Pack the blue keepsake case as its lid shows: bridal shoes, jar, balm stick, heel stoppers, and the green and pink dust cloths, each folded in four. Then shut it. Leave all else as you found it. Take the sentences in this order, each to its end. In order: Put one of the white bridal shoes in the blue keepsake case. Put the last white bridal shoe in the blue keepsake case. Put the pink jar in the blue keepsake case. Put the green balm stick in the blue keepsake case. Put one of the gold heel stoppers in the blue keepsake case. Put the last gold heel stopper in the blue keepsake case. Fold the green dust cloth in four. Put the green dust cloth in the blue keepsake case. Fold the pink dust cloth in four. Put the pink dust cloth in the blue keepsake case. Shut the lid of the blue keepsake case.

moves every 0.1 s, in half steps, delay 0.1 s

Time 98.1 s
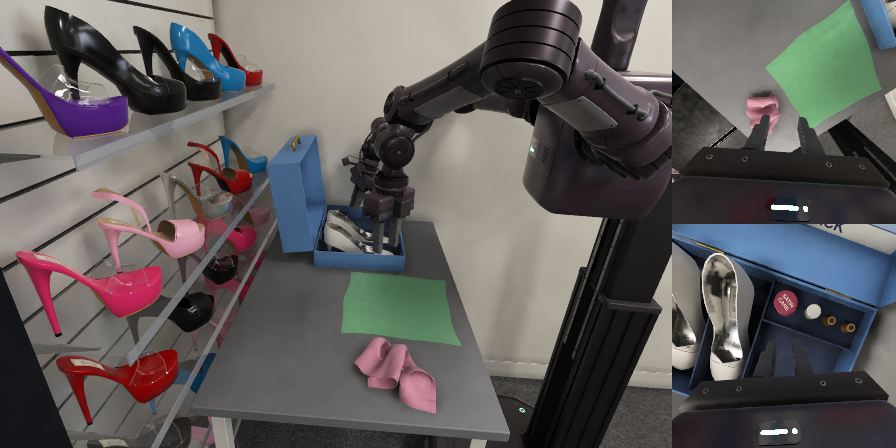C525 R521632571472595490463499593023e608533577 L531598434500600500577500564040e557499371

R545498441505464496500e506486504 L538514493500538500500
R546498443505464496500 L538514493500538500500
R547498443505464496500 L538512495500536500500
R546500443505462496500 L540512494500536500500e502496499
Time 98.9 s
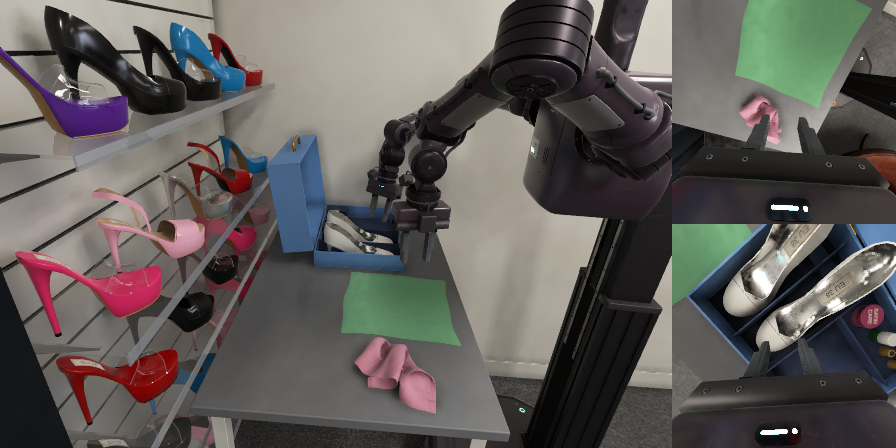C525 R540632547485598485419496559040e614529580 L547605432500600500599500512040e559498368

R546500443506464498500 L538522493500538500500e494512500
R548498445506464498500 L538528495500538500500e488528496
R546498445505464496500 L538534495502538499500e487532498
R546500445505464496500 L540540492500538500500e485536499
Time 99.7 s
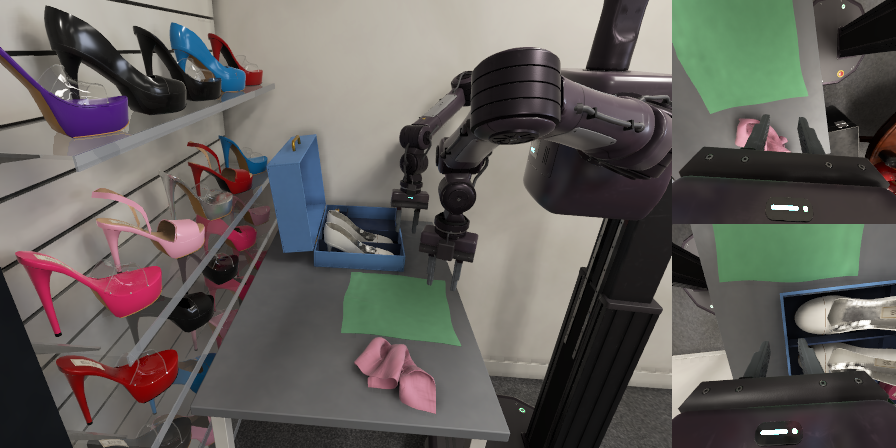C525 R560632524497599489400498506040e609527578 L563621430500600500590500456040e554512367

R547504447506464498500 L538554495501536502500e489556504
R547506447506464500500 L539554497501536502500
R544508446504464501500 L539554497500538500500e491550512
R544512446504464501500e453504470 L534548494500534500500e494552502
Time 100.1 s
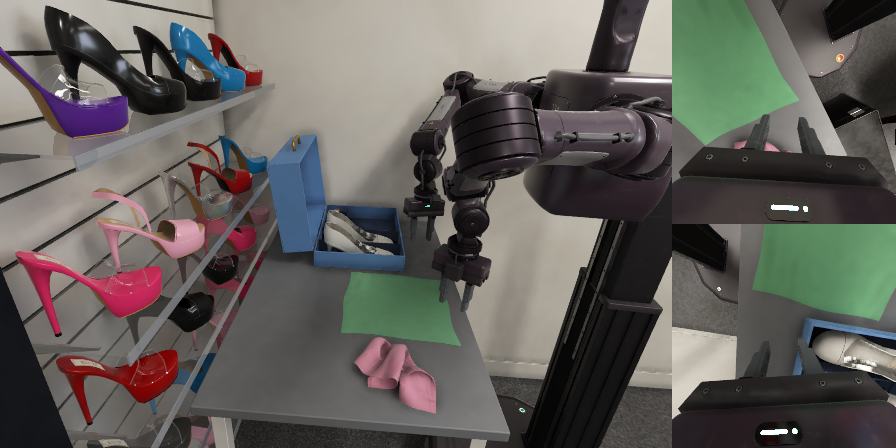C525 R570633512500600493402498479040e602527574 L571633429500600500574500432040e551524369

R544516446505464502500 L526536495500524500500
R542516445504464505500 L516522496500516500500
R544520446504464505500 L508510499
R539518454504468505500
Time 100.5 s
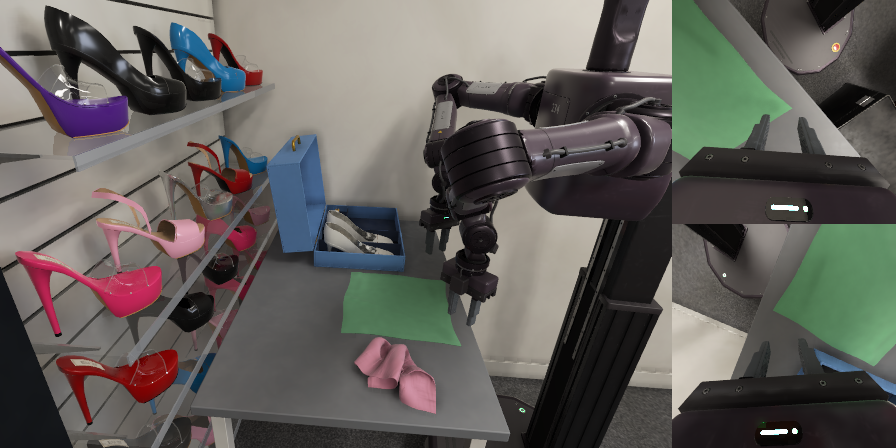C525 R579637500499600497412498453040e592530567 L576640428500600500561500421040e550532371

R530512464501474504500
R519506476501484502500
hold
hold
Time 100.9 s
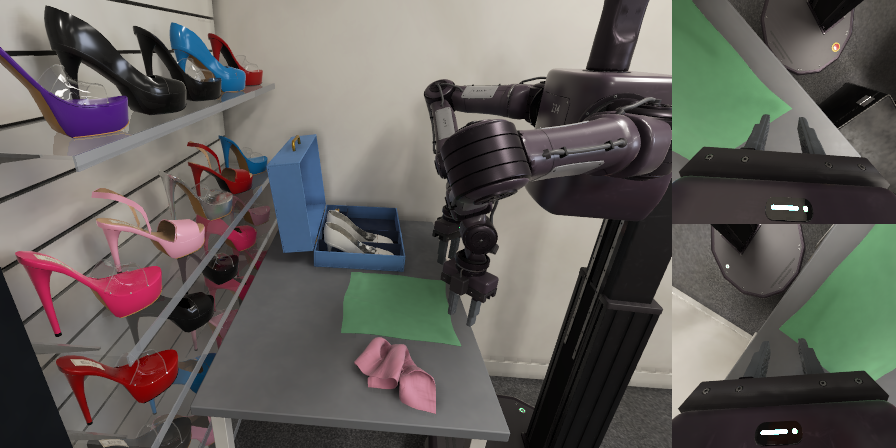C525 R585639493498600498421497439040e584533560 L576640429500600500561500421040e550532371

hold
hold
hold
R501502502 L504498499
R499502503
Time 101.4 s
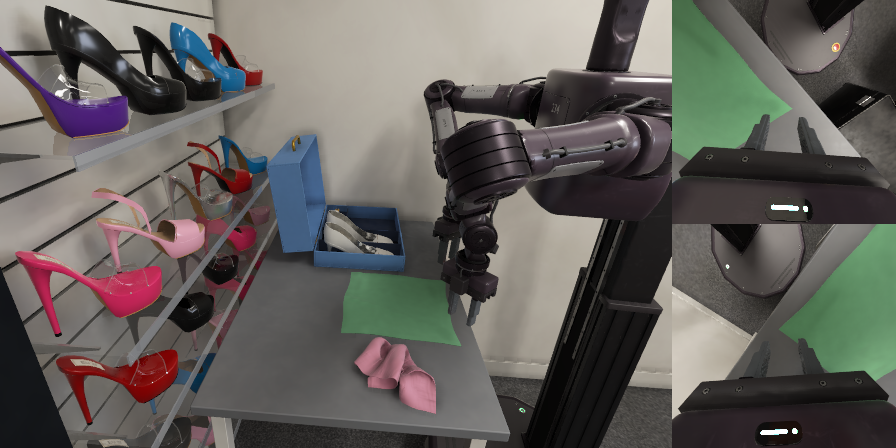C525 R584639493498600498421497439040e584533559 L576640429500600500561500421040e550532371

hold
hold
hold
R502512499 L501512497503500501500e510520486
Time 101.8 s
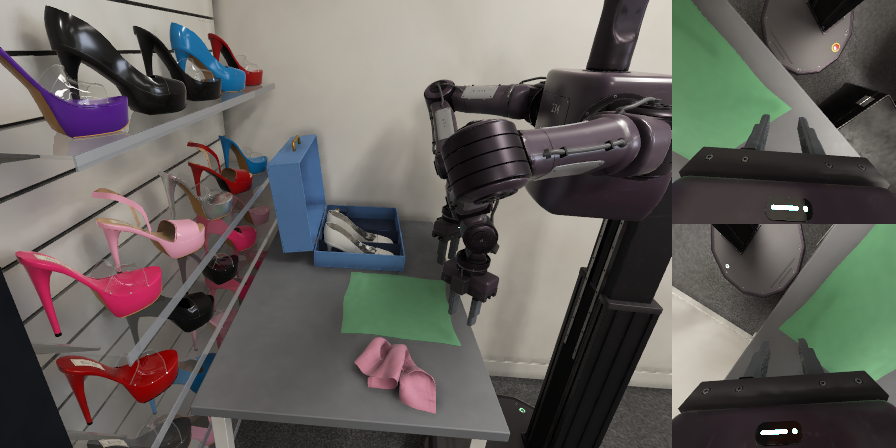C525 R584640494498600498421497439040e584533560 L576640429500600500561500421040e550532371

R501526497 L503526497e513540476
R502546495 L502546493503498501500
R502560495 L499560492503498503500e516550479
R501558496501498502500e504552494 L500558494503500503500e520550478
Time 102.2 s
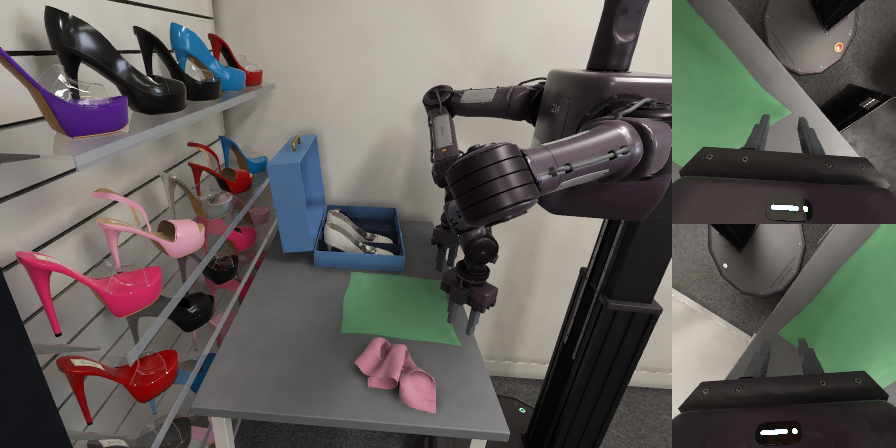C525 R584647493498600498421497439040e583537558 L576647427499600502562502422040e552539367

R501548497 L502546495
R504532501 L504530499
R502518499500500500487 L503518501501500502487
R501506497 L501508504
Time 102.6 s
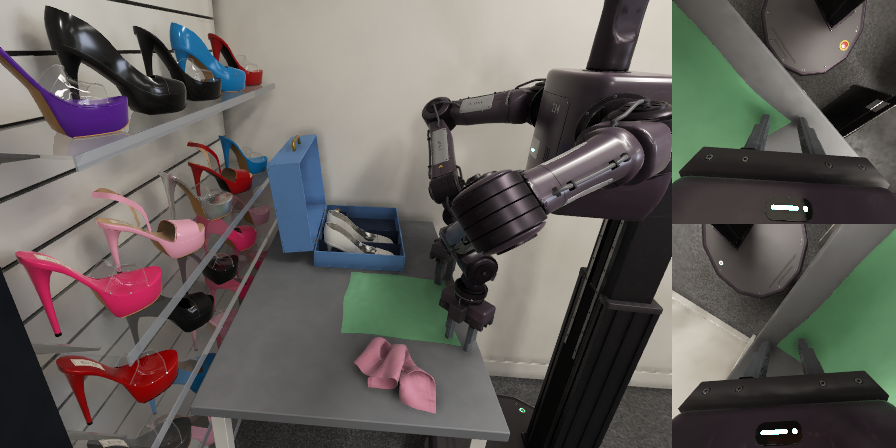C525 R584657493497600498421497438040e584546557 L576657427498600503562503421040e555547365

R500502494500500500473 L502502506500500500473
R499502490 L503502509
R502502493500500500490 L503502508500500500490
R506502498500500500493 L504502505500500500493
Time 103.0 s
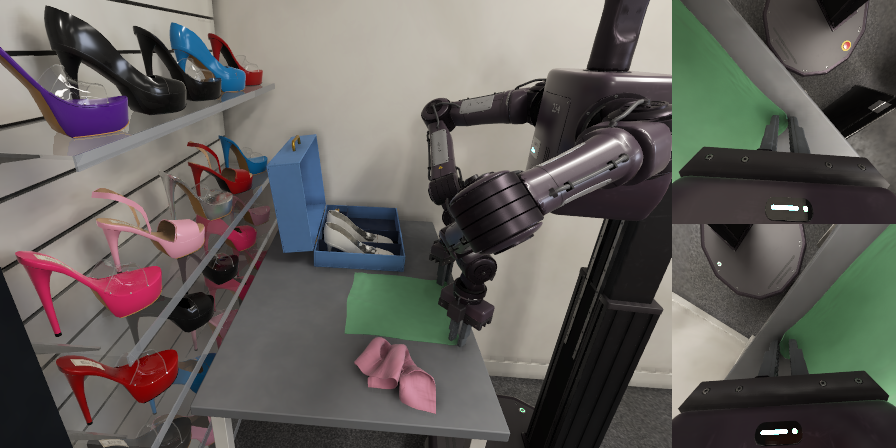C525 R583657491497600498422496438014e583547556 L576657428498600503562504421014e555548366

R505502496500500500493 L504502505500500500493
R502502495502500499493 L505502507500498500493
R502502493 L503502508500498500492
L502502506500500500492
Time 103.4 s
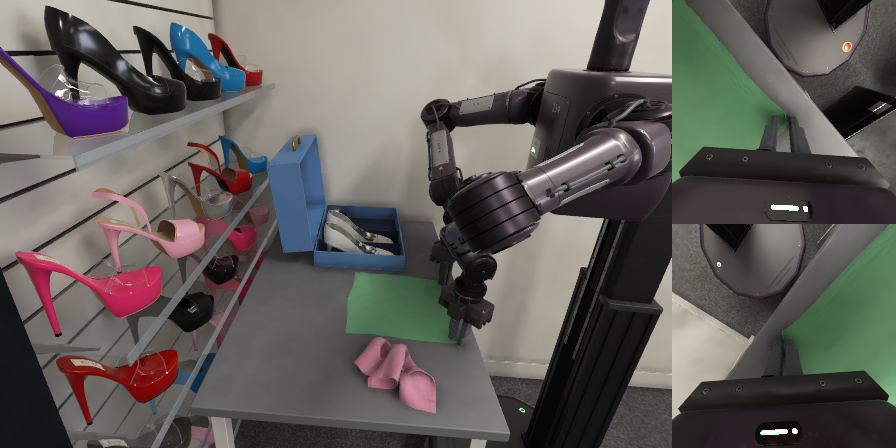C525 R583657490497600498422496438004e583547555 L576657430497600503562504422013e554548367

hold
L504504499499500498495
R502504499
hold
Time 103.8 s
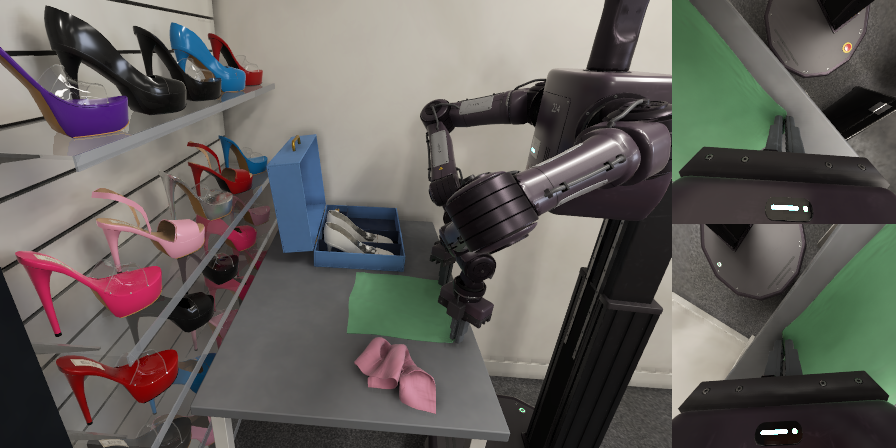C525 R583657490497600498422497438004e582547554 L576657430498600503562504422005e554548368

hold
hold
hold
R501482504501510497500 L501482504497492497500
R497460510502520495500 L498460507494480496500
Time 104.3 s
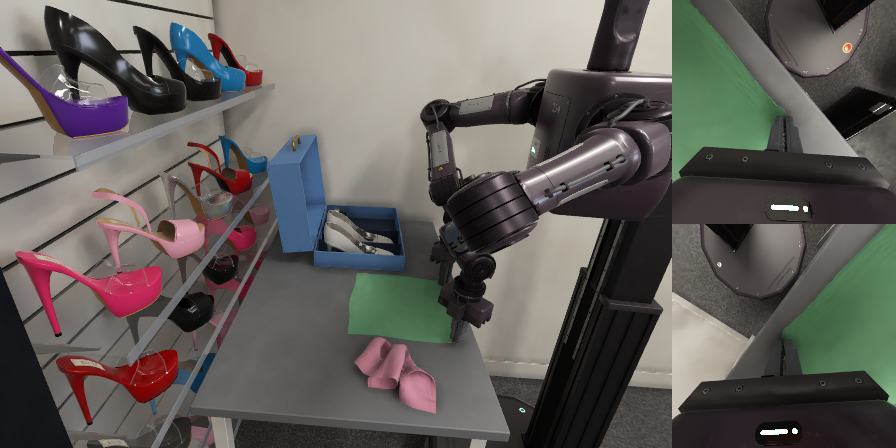C525 R584656490497600499421497439004e582547554 L576656430498600503563504422002e554548368

R490446508502528495495 L490446508495472498500
R483444506501534497500 L485444505497468499500
R478446504502536499500 L478446504499464498500
R472450504500536500500 L471450502500464500500
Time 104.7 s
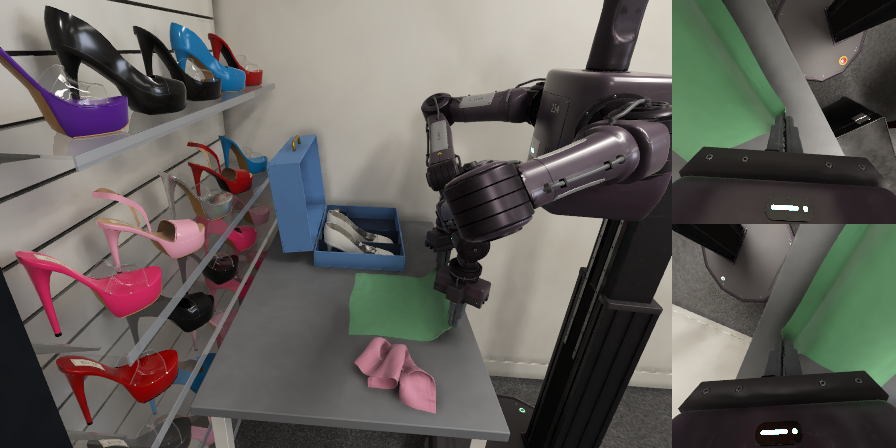C525 R580645491500600500409500458003e583543557 L573645432500600500578500437002e553545368

R462456505500536500500 L461456503500464500500
R451462507500536500500e496474499 L450462507500464500500e499470496
R439470509502536499500 L439468507500464500500
R431474508500536500500 L432474507498464501500
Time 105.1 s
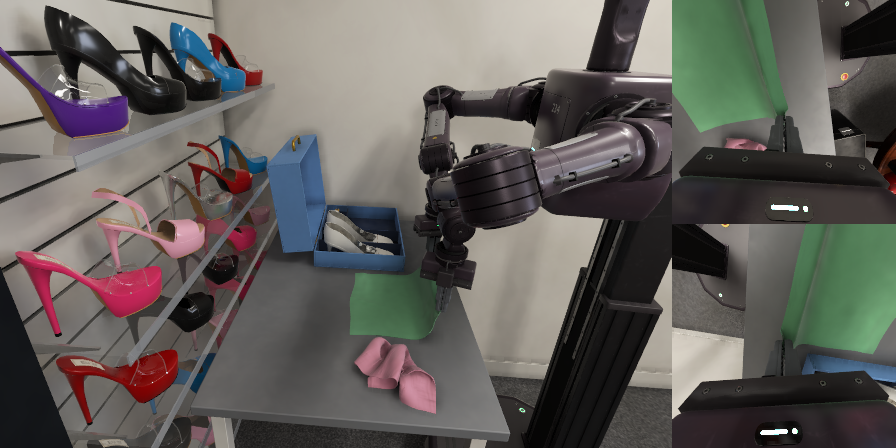C525 R571636492500600500401500484003e583537558 L563636433500600501592500461002e553539366

R429480508500536500500 L431480508500464500500
R433486509500536500500 L432486507500464500500
R438494510501536502500 L434494506498464501500
R439500509503536501500 L439500507498464501500
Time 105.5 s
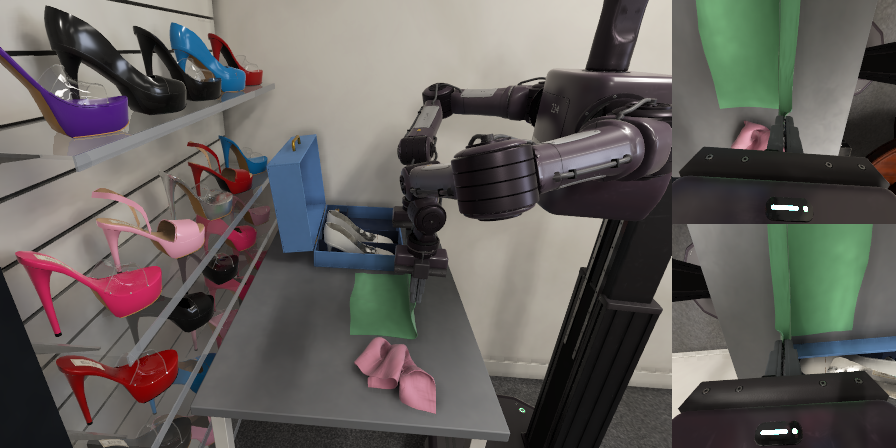C525 R555632494500600499401500512003e582535557 L548632435500600501599500488002e553536366

R442510510502534499500 L443510506500466500500
R444520509500532500500e483508476 L443518506501468502500e492506520
R447530506501530502500 L447530506501470502500
R448536508501528502500 L449536506500472500500
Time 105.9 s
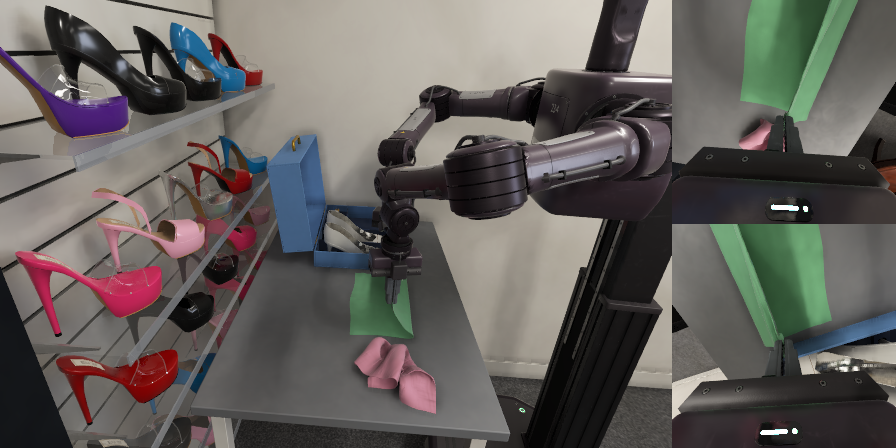C525 R542635496501600500407501537003e579536553 L534635436500600501599500514002e551537370

R453540506501524502500 L453540506500476500500
R460540506501520502500 L458542507499480503500
R468540505500512500500 L467540503499488503500
R474538505 L475538502
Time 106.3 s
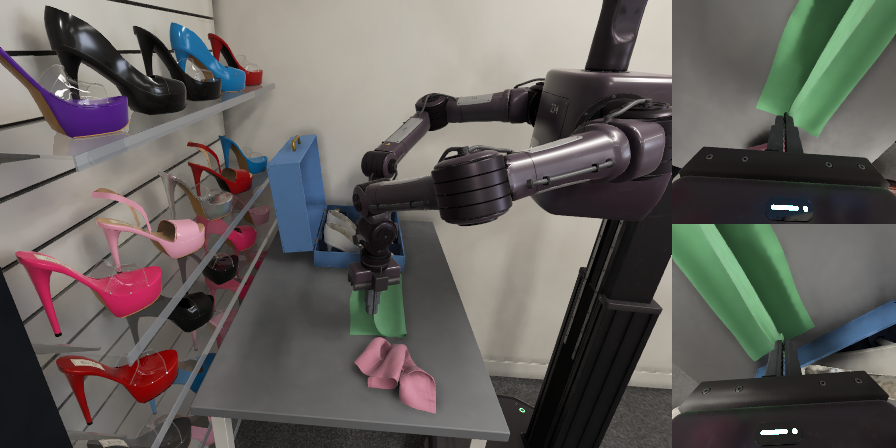C525 R531644497500600500415500552003e576542547 L524645438500600500595500530002e550542375

R480536503 L480536503500498500500
R482534502 L482534502
R485528501 L485526501
R490518501501502502520 L492520501501500502520
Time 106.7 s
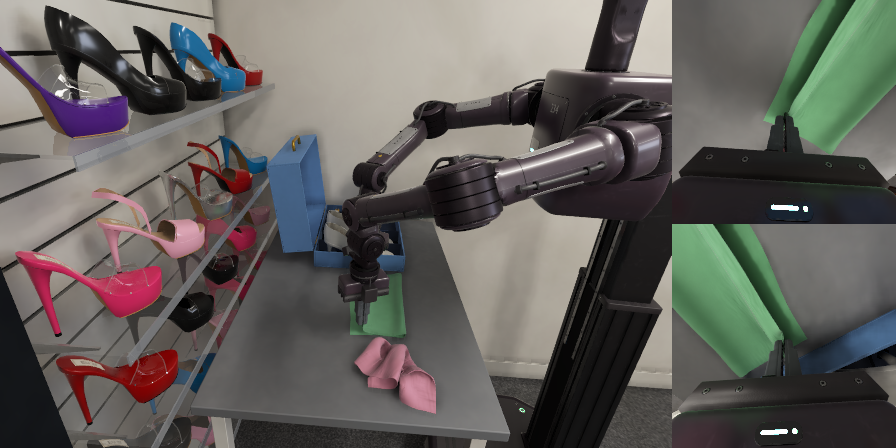C525 R526653498501600500415500552003e574546542 L519652438500600500595500532002e549546380

R498508501 L496510501
hold
hold
hold
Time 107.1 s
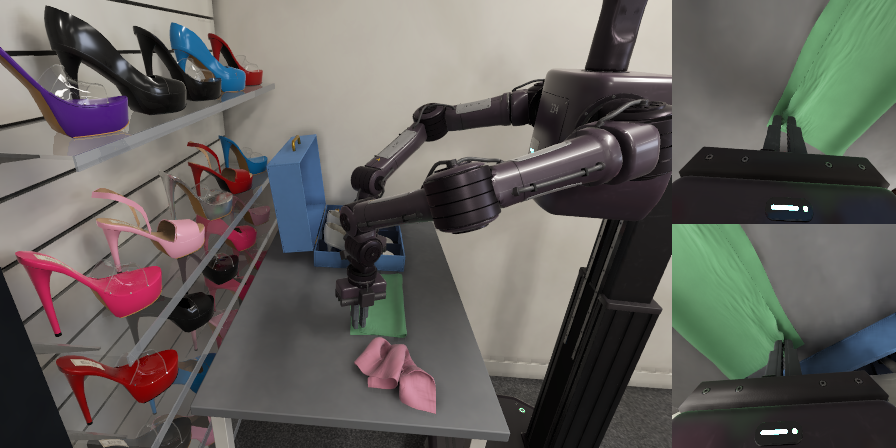C525 R525654498500600500415500553003e574548540 L518655438500600500595500532016e549548382

hold
hold
hold
R500498500 L502496499
R494490502 L496488499
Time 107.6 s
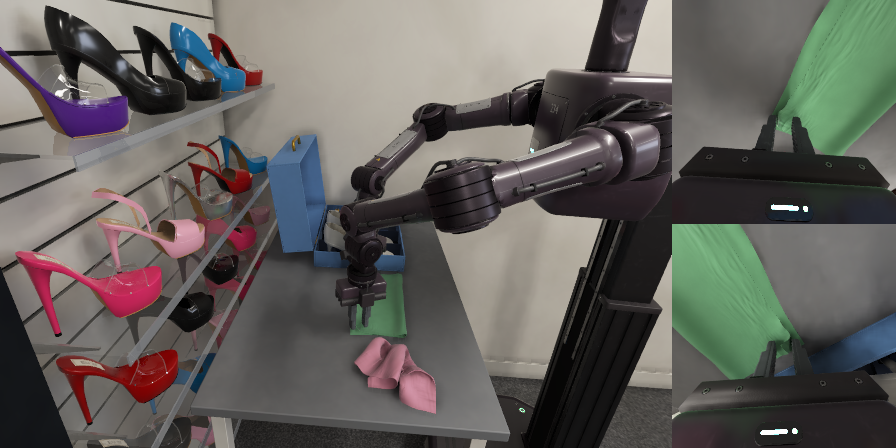C525 R525654498500600500415500553023e574548540 L518655438500600500595500532022e549548381

R490480501 L488478502
R494460500 L491460503500502500500e495478504
R502446499498502501500 L499446503500506500500e495468498
R507452495497508503500 L502454506502514499500
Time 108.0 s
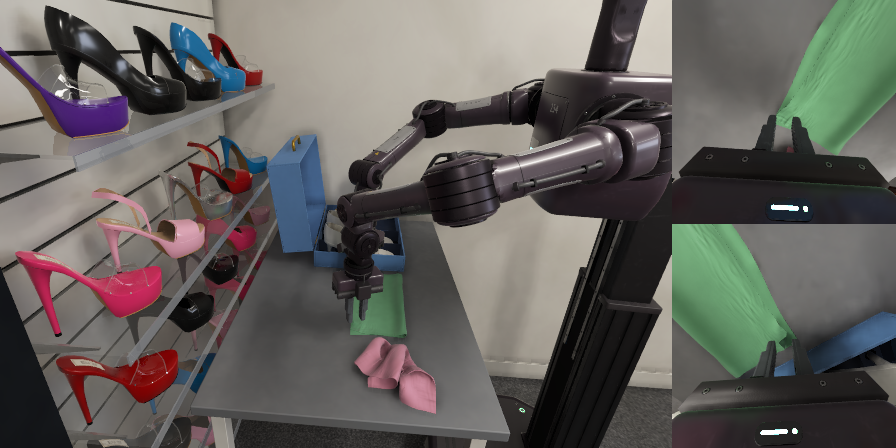C525 R523648498500600500415500553023e573546541 L516648439500600500595500530022e549545381

R514472493497514503500 L502470512504524499500
R516484490497518503500 L499484515504532499500
R516490490497520503500 L500492517504536499500
R517494490495520504500 L500494519504536501500
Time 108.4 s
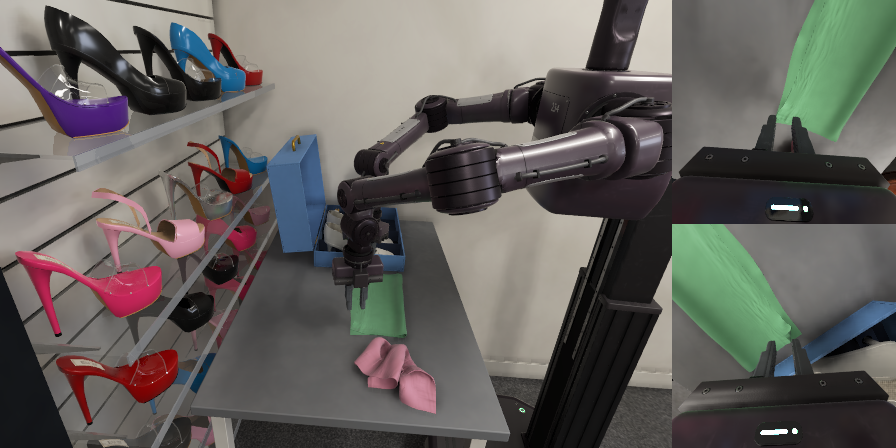C525 R526643496497600498422499562023e575543545 L516643441501600503599499511022e548541381

R519494489496520506500 L500492519504536501500
R522494490496520506500 L502492518506536500500
R519494489496520506500e509504514 L502494516506536498500
R517494488496520506500e505502509 L502494516504536499500
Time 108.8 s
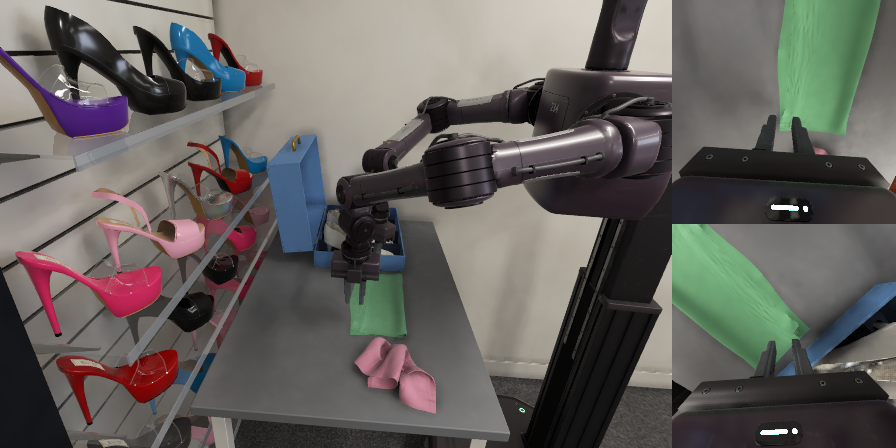C525 R530641494493600495432498574023e578544549 L516641445503600507599499484022e547539383

R516494486495520504500e505504507 L500494519504536499500e495488527
R516494486495522504500 L500494519504536499500
R518496485496522506500 L502496518506536498500
R517496483498520505500 L502496516506536498500
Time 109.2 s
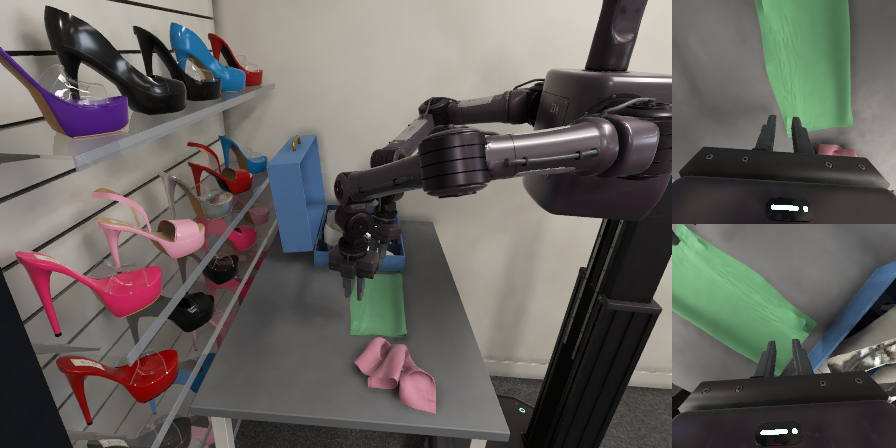C525 R533641491488599494445499584023e580545552 L515641450506599508590498457022e546537387

R517494481498520505522 L504496518504536499526
R516494479498520505500 L504498518504536499500
R516496479498520505500 L502498518504536499500
R515496478498520507500 L504498518503536497500
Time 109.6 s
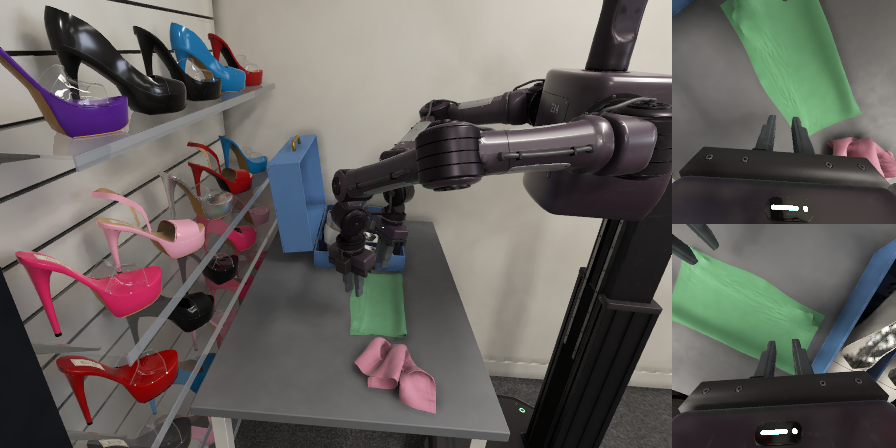C525 R536640487483598494459499591023e581547553 L516640454510599509575499434024e546536392

R515496476498520507500 L507498519503536497500
R514496474498520507500 L505500520503536497500
R513496472498520507500 L505500520503536497500
R515498471498520505500 L507500519503536497500
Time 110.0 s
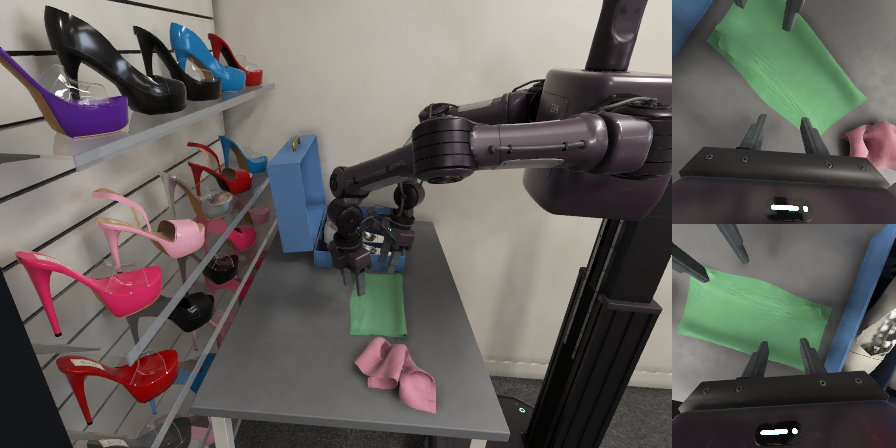C525 R539639481477597496474498596045e580549551 L516641458515598508554499416048e545535399

R515498469498520505500 L507502519502536495500
R515496469498520507500e486506473 L507502519502536495500
R513496470498520507500 L507502519501536497500
R513498470500520506500 L507502519501536497500
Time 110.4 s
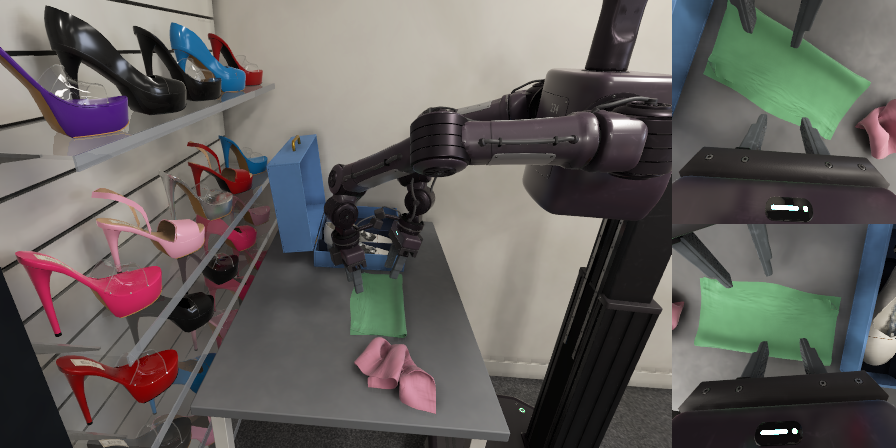C525 R541639475472596498489499599045e578551546 L517641462521598505528499404048e546535408

R514498467500520506500 L507502519502536495500
R514498467500520506500 L509502518502536495500
R513496470498520507500 L508502516501534497500e514520552
R512496474498516505500 L507502513501528497500e516524545
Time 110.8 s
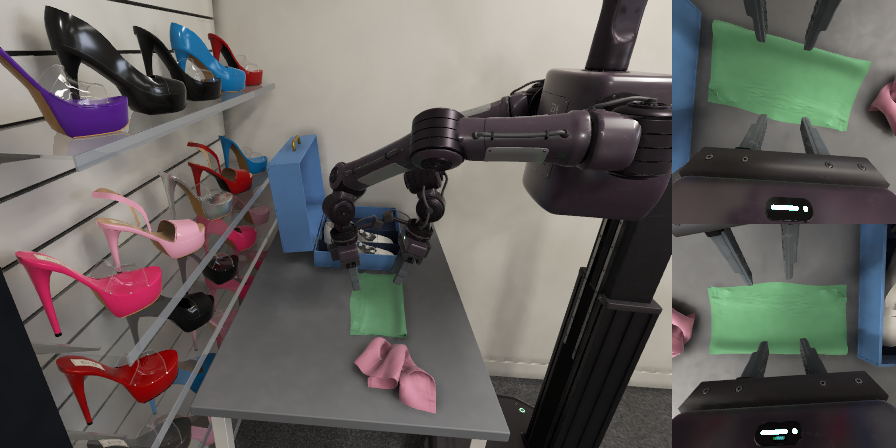C525 R544639468468595502505499600045e575554539 L518642467524597500501500400048e548535419

R511498483499512504500 L505502509501520497500e515520537
R506498492
L504498501500502500500
hold
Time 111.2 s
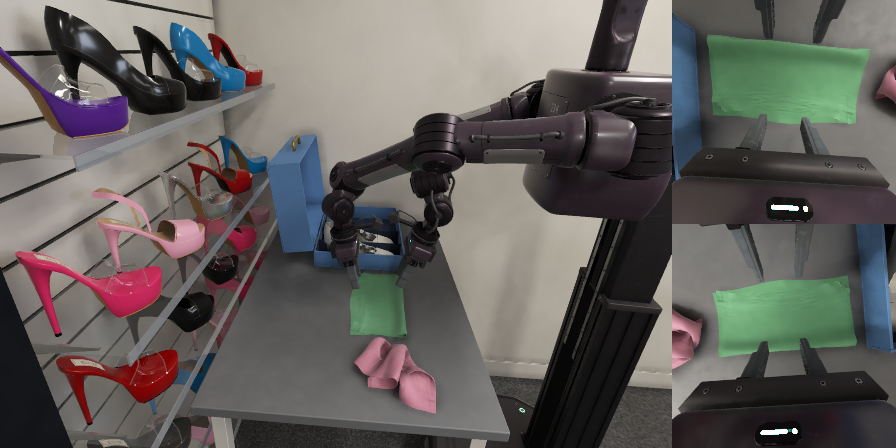C525 R545638465466594504512500599045e574556534 L518643469526597497489500401048e550538425

hold
hold
L503498497
hold
L504498494
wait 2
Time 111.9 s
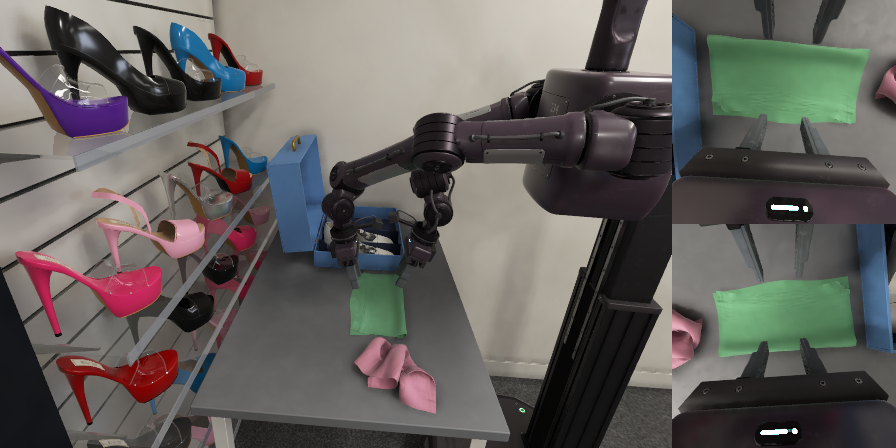C525 R545638465466594504512500599045e574556534 L518642468526597497489500401048e550538424

hold
R508500499e506512498 L507514495
R515500499e511522500 L510534492
R512498498e507516502 L513552489
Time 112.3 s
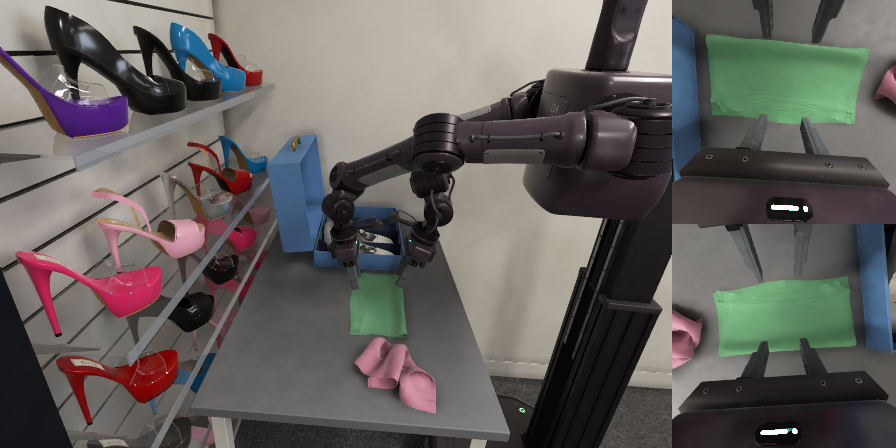C525 R546638465466594504512500599045e574557534 L518644468526597497489500401048e550539424

Re503506501 L512556487e518554515
R502498499 L507544491
L505526496
L504510501
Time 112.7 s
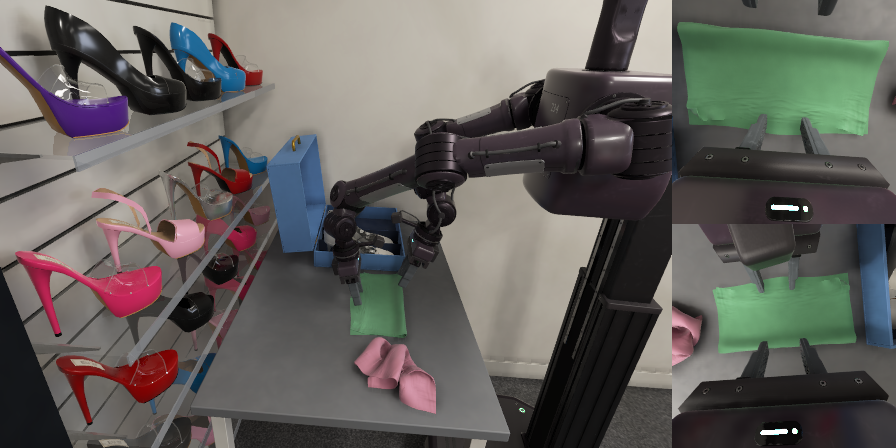C525 R547638465466594504512500599045e575559534 L520655466526597497489500401048e553548426

L506502498
hold
L505500496500500500490
L503500497500500500490
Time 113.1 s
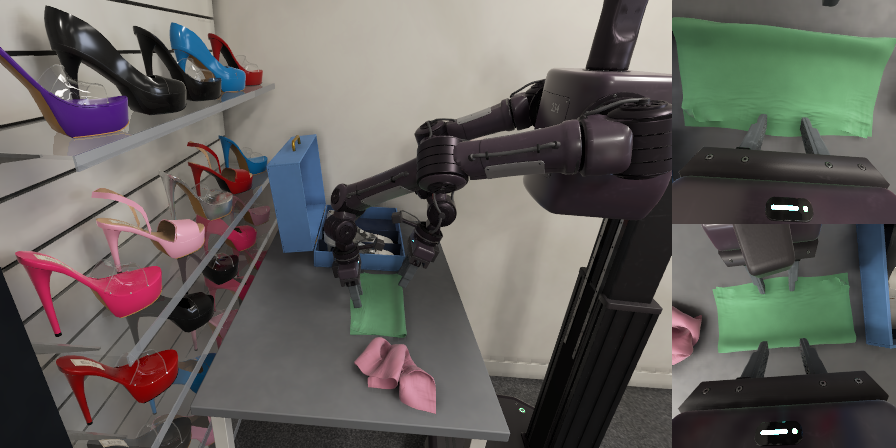C525 R547638465466594504512500599045e575559534 L520656466526597497489500401048e553549427

L503500497500500500490
hold
hold
hold
hold
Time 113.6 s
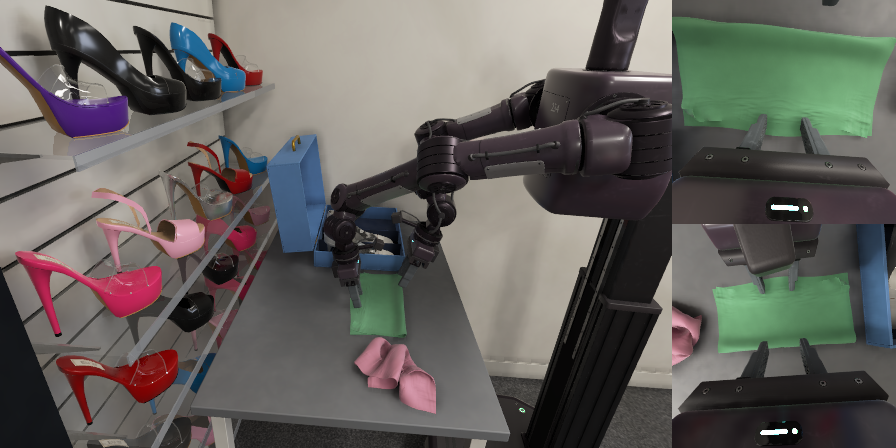C525 R547638465466594504512500599045e575559534 L520656466526597497489500401048e554549428

hold
L506500498500500500490
L506500498500500500490
L506500498500500500490
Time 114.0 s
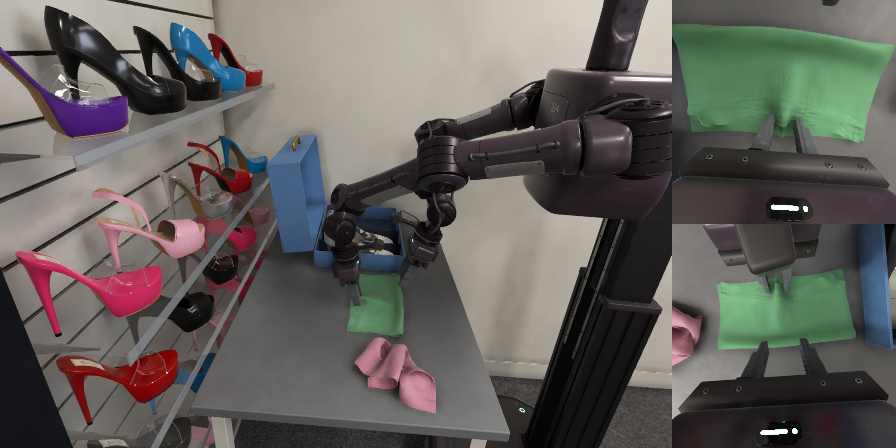C525 R547638465466594504512500599045e575559534 L520656466526597497489500401028e554549428

L506500498500500500490
L505500496500500500491
L505500496502500499491
L506500498502500499495
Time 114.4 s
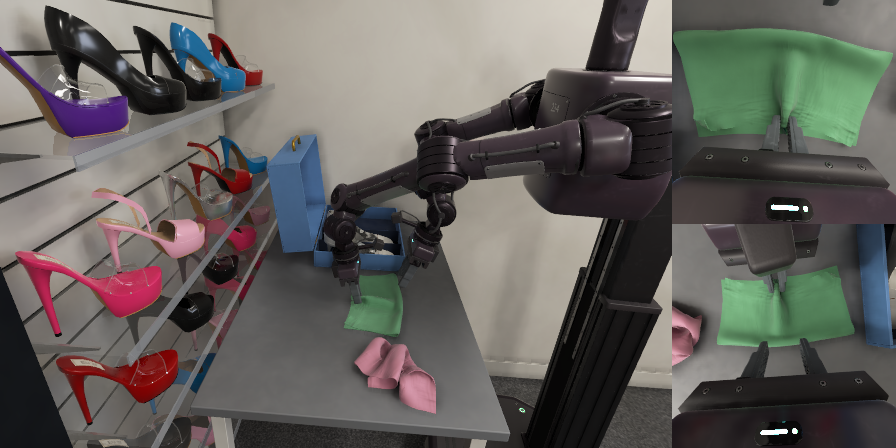C525 R547638465466594504512500599045e575559534 L520656466526597497489500401011e554549428

L505500496500500500495
L505498496500500500495
L505488496500500500495
L505472496
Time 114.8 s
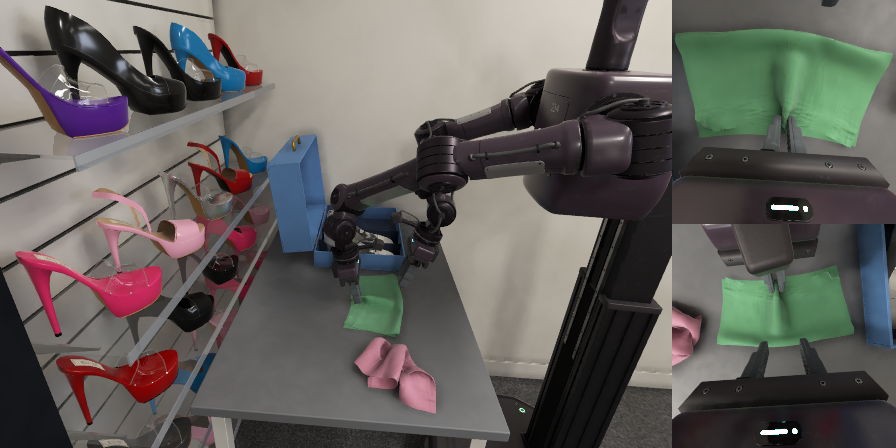C525 R547638465466594504512500599045e575559534 L520656466526597497489500401009e553549427

L505452496
L506440498
L506448498
L503464497
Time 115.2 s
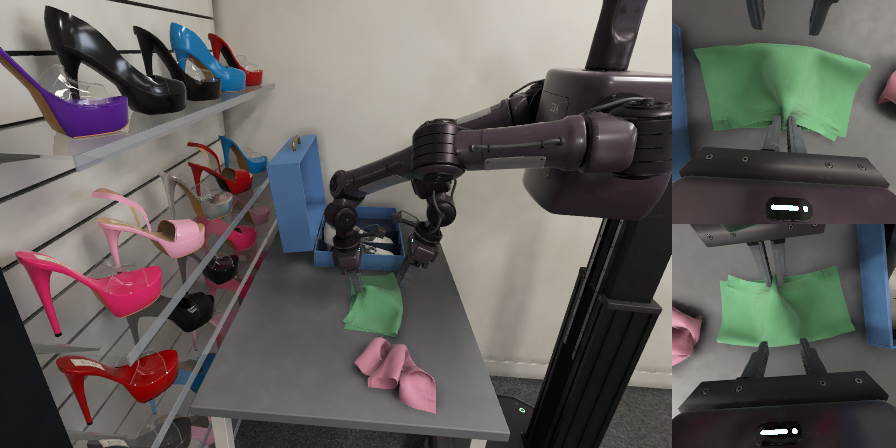C525 R547638465466594504512500599045e575559534 L520646466525597498489500401009e550542422

L504480499
hold
L504498499
hold
hold
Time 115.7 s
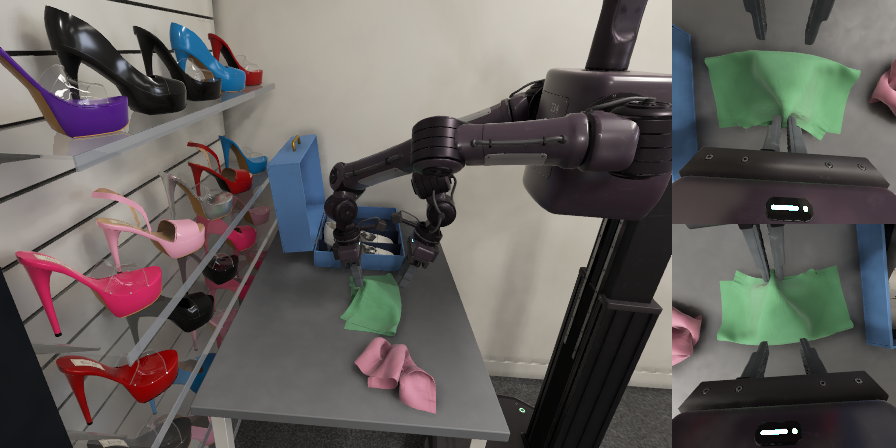C525 R547638465466594504512500599045e575559534 L520642466526597497489500401009e549539420

hold
hold
hold
R503498497
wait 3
L506512498
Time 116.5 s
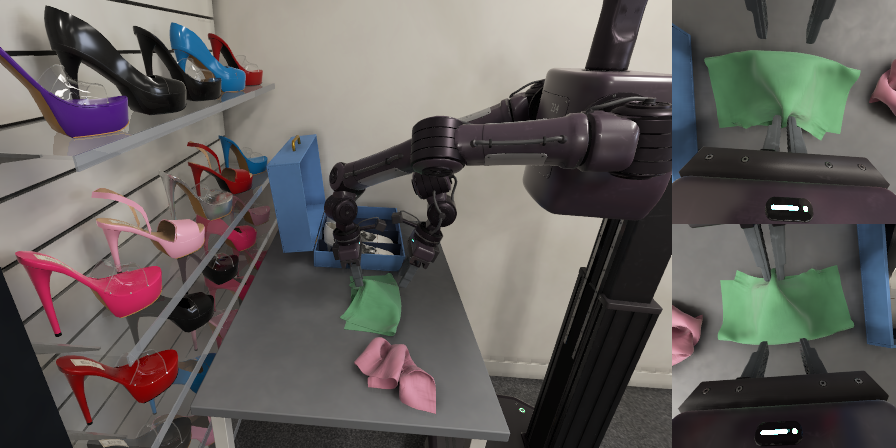C525 R547638465466594504512500599045e575559534 L520642466526597497489500401009e549539420

L508528497
L512546498
L512554498
L510546499
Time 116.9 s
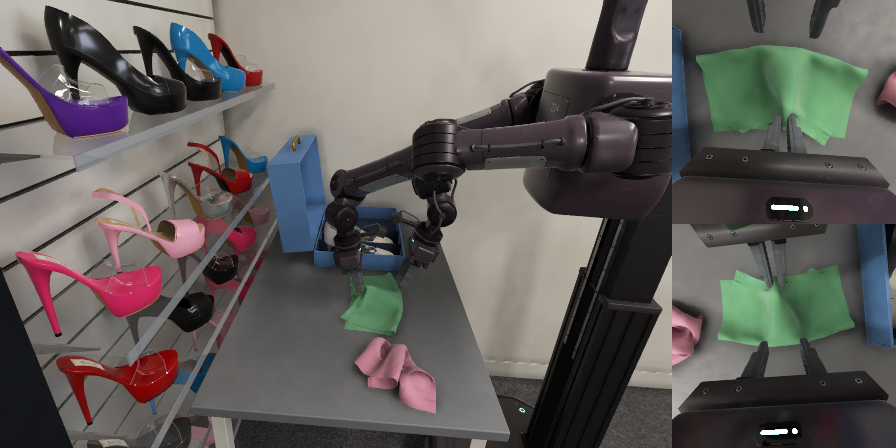C525 R547638465466594504512500599045e575559534 L521648466526596497489500401009e550543422

L506530498501500502540
L504514499501500502540
L503504497500500500540
L503502497500500500540
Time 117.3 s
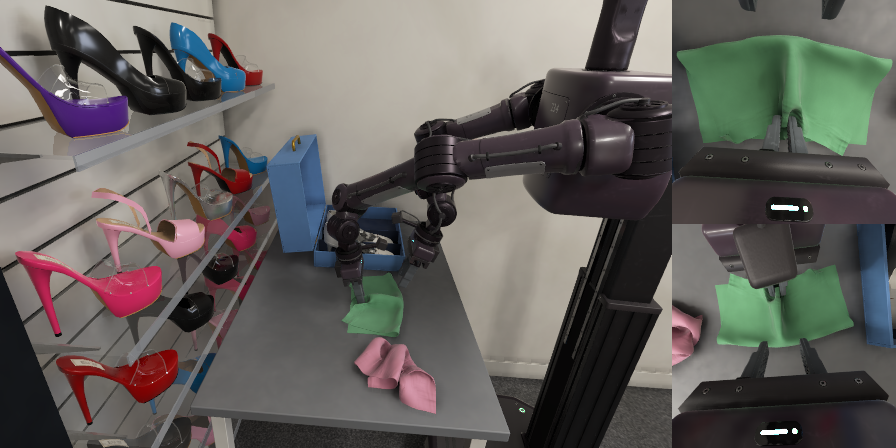C525 R547638465466594504512500599045e575559534 L522656466526597498489501401016e552548424

hold
hold
hold
hold
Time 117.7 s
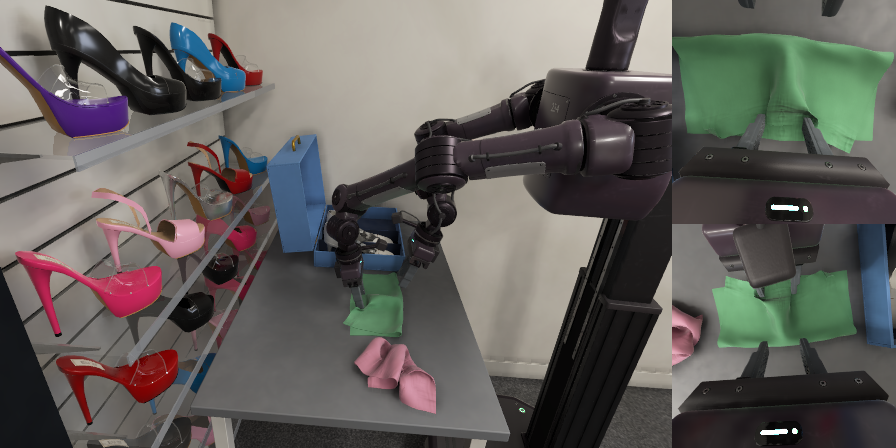C525 R547638465466594504512500599045e575559534 L521656466526597498489501401056e552548424

L506498498
L504488499
L501474497
L497452497
L497440499
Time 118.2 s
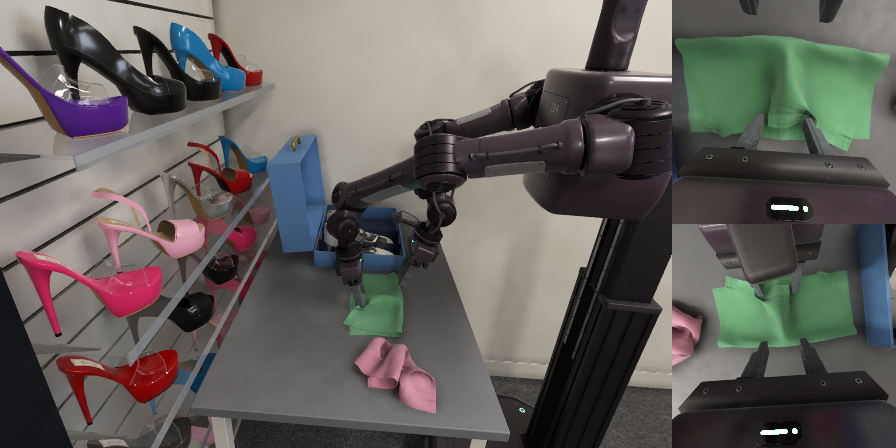C525 R547638465466594504512500599045e575559534 L521654466526597498489501401056e551546423

L499446498
L499464498
L501482497
hold
